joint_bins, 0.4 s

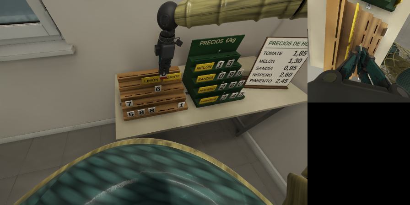R joints 121 17 73 107 -62 -75 -38, 607 125 230, -1 1 -100, -87 -50 0, 4. Torso joints 542. Base. Head 18 53. Camera 121 23 603, 57 19 -80, 31 -95 0

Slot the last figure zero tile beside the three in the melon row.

128 153 123 120 126 116 98 0 128 128 128 128 128 128
